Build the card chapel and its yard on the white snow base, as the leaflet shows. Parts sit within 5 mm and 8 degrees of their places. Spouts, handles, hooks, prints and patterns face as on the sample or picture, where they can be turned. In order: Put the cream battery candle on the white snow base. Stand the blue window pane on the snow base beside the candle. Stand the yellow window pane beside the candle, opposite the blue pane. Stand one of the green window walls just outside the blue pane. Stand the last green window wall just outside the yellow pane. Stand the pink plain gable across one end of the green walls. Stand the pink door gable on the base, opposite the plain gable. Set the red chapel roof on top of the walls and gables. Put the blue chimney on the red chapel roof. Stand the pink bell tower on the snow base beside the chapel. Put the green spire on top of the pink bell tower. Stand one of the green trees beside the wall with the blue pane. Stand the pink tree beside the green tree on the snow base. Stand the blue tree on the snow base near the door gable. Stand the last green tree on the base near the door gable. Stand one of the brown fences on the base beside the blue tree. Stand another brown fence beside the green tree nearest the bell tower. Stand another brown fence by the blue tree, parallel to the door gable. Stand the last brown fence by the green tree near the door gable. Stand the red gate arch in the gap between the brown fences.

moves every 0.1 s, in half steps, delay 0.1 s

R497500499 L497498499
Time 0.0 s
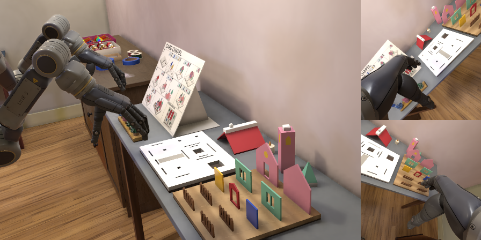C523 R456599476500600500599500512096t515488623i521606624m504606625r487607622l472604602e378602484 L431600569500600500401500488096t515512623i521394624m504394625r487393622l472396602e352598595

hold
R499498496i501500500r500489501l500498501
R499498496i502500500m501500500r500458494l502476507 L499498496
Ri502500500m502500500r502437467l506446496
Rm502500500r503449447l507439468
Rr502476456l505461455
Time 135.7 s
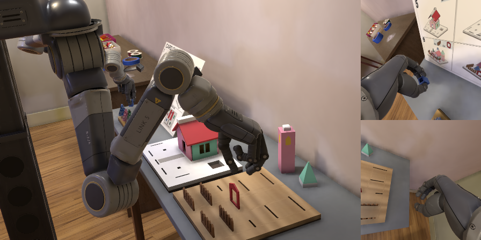C523 R523602432500600500600500493014t515532624i524561625m506562625r490541566l478539560e454613437 L433648674500600500486500401015t515469624i524439626m507439626r490459561l478460555e360565626

L508492482508504497500e496504495
L517488466516508496500e490508491
L525484452523512492500e493502494
L534480441526514490500e497500499
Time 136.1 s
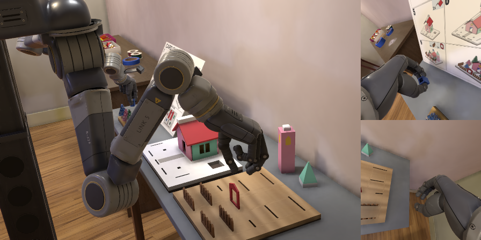C523 R523602432500600500600500493014t515532624i524561625m506562625r490541566l478539560e454613437 L437647670503600508482509402015t515469624i524439626m507439626r490459561l478460555e359566625

L538478435528516490500e506502504
L544476428527518488500e516496515
L546472423527520486500e531490527
L550470420524522485500e533498526
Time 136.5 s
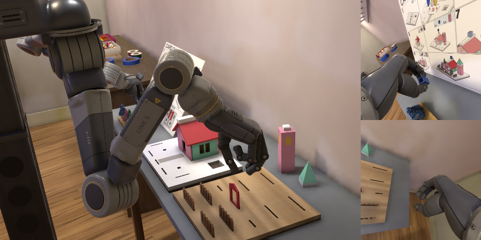C523 R523602432500600500600500493014t515532624i524561625m506562625r490541566l478539560e454613437 L446641656514595528472531409015t515469624i524439626m507439626r490459561l478460555e361566626

L551470418520524484500e528518513
L552470415514524486500e525530506
L553470417510524488500e527532505
L553470417507524491500e532532507
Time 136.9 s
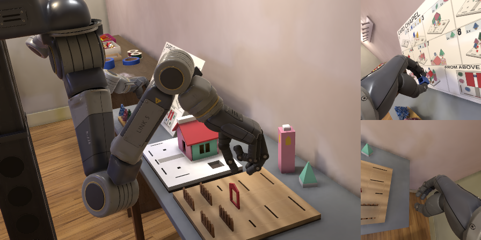C523 R523602432500600500600500493014t515532624i524561625m506562625r490541566l478539560e454613437 L458634638530588536461546420015t515469624i524439626m507439626r490459561l478460555e367569630

L553470419502524493500e537528508
L553470419498524494500e542524510
L553470419499524496500
L553470419497524497500t501496499m499502499
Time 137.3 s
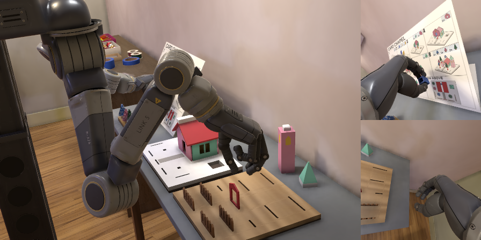C523 R523602432500600500600500493014t515532624i524561625m506562625r490541566l478539560e454613437 L470628620540586531450549429015t515469624i524439626m507439626r490459561l478460555e376575632

L553468419495526498500e544536497
L554466421496526499500
L554468421495524504500
L556468420493524509500
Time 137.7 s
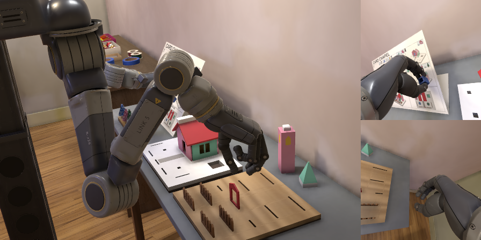C523 R523602432500600500600500493014t515532624i524561625m506562625r490541566l478539560e454614437 L483621601545587520437547438015t515469624i524439626m506439625r490459561l478460555e387583632

L558468419492524514500e592534490
L557468422492522520500e609528484
L557468422494522524500e620520478
L553468425494522525500e625506474
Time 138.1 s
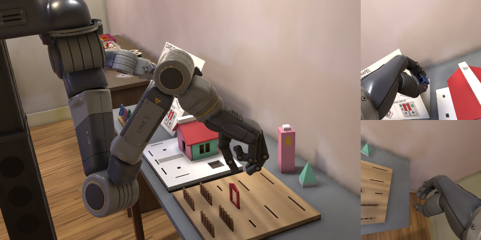C523 R523602432500600500600500493014t515532624i524561625m506562625r490541566l478539560e454613437 L495615583536593508422534448015t515469624i524439626m506439625r490459561l478460555e407591629

L551470430495520527500e626488473
L549472435496518529500e623464474
L544476439498518529500e609454471
L535490449498514524500
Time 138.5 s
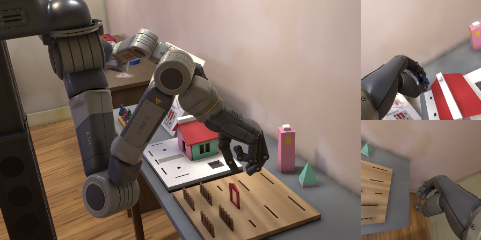C523 R523602432500600500600500493014t515532624i524561625m506562625r490541566l478539560e454614437 L506609568515599501410514460015t515469624i524439626m506439625r490459561l478460555e435588623

L524508461499510520500
L512520481500506511500
L502522495
L496514501
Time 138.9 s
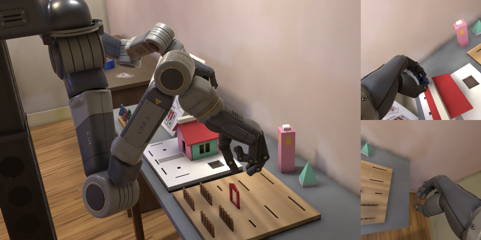C523 R523602431499600500600501493014t515532624i524561625m506562625r490541566l478539560e454613437 L510611561502600501406502466015t515469624i524439626m506439625r490459561l478460555e447584617

Lt499496499
hold
hold
hold
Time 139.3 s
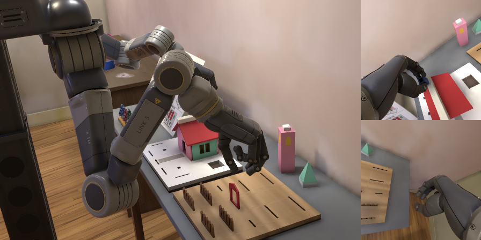C523 R523602432500600500600500493014t515532624i524561625m506562625r490541566l478539560e454613437 L510612561503600501406503466015t514469624i524439626m506439625r490459561l478460555e446585617

hold
L497500503
hold
hold
hold
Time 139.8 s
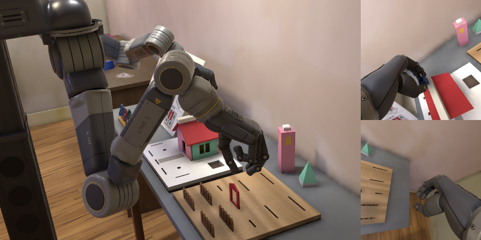C523 R523602432500600500600501493014t515532624i524561625m506562625r490541566l478539560e454613437 L510613562503600501406503466015t514469624i524439626m506439625r490459561l478460555e446585618

L499504503497500499500
L497510503
L497508503498498501500
L498504501
L497504499
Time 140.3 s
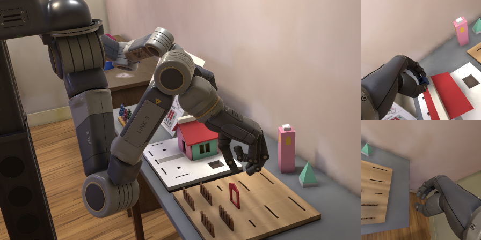C523 R523602432500600500600501493014t515532624i524561625m506562625r490541566l478539560e454613437 L510614562503600499406503465015t514469624i524439626m506439625r490459561l478460555e444586618

L497504499
L498504501t501496499i500503499
L498506501
L496506501
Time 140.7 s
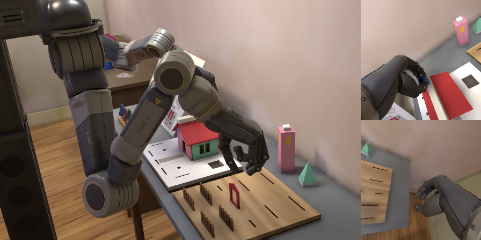C523 R523602432500600500600501493014t515532624i524561625m506562625r490541566l478539560e454613437 L510615562503600499406502465015t514469624i524439626m506439625r490459561l478460555e444587618

L496506501
hold
L498500501
hold
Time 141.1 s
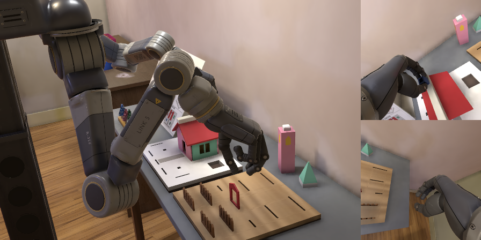C523 R523602432500600500600501493014t515532624i524561625m506562625r490541566l478539560e454613437 L510617562503600499406502465015t514469624i524439626m506439625r490459561l478460555e443587618

hold
L498504501t502492498i499504498m500503498r500499499l501500499
L498508501m500504498r500499498l501499498
L498510501501498502500t502491498r500499497
L498510501t501491498m500503499l500499498e504496501
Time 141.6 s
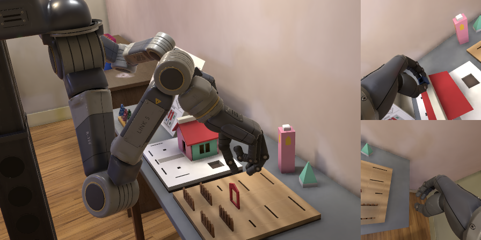C523 R523602432500600500600501493014t515532624i524561625m506562625r490541566l478539560e454613437 L510618562503600499406502465014t515469624i524439625m506440625r490458559l479459554e443588618

L498506501r499499498l500500498
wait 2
L498502501t500496499i500502499m500502499
L498500501t500501500i500501500m500501500r501500500l500500501
Lt500502500i500498500m500498500
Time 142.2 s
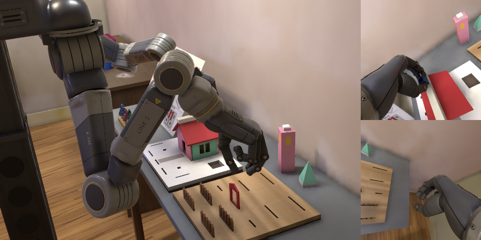C523 R523602432500600500600501493014t515532624i524561625m506562625r490541566l478539560e454614437 L510618562502600499407502464015t515469624i524439625m506439625r490457557l478459552e444587618

L496498501t500503500i500497500m500497500
Lt500503500i500496500m500496500
L498496501t500504500i500495500m500495500r500501502l500500501
Lm500495500r499501502
Lr499502506l501503503
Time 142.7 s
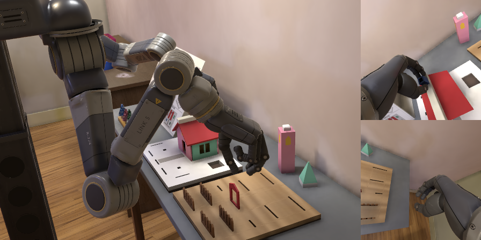C523 R523602432499600500600501493014t515532624i524561625m506562625r490541566l478539560e454614437 L510618562502600499407502464023t515473624i524435625m506435625r491458558l478459553e444587618

Ll501502504
Lr500501504l500501502
R499498503 L498496501i500499500r500500502l500500502
R502500512 L496486501r500500502l500500502
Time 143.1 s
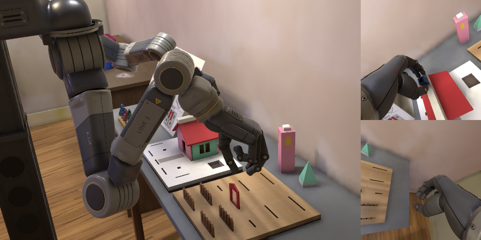C523 R523602432500600500600501493014t515532624i524561625m506562625r490541566l478539560e454614436 L510618562502600499407502464027t515474624i524433625m506432625r490460563l479461556e444587618

R510502526 L494470502r500500502
R521506552499498498500 L489450510500498500500l501500502
R531508574 L479440525500496500500r500500501
R537508589500498500500 L457456552500494500500e469486531
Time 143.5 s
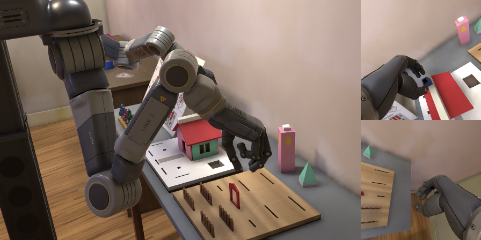C523 R526603438500600500600500493014t515532624i524561625m506562625r490541566l478539560e456614438 L509612563502600499407502464028t515475624i524432625m506432625r490460565l478461558e445585618

R540510596500496500500t500495500i500505500m500504500 L438482576501490502500e432500546
R541510600t500487500i500513500m500512500 L430494587501488502500e410510546
R541510600t500481500i500519500m500518500 L428496588501488502500e399512539
R542512597502498499500 L429494586500488500500e392510531
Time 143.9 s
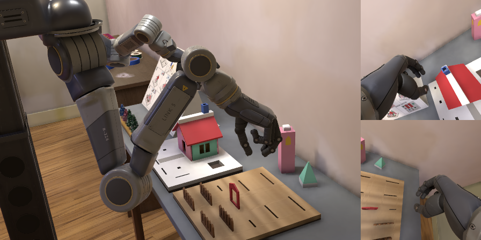C523 R535605458500600500600500495024t515528625i524566625m506566625r490541566l478539560e463613441 L498606577502600500410501457028t515475624i524432625m506432625r490460566l479461559e432585627

R544512597502496499500 L430494583500488500500e387508522
R544510597499496498500 L430496583501488502500e383506513
R542510597499496498500 L429494586501488502500e381504501
R542512597 L430494587501488502500e381502488
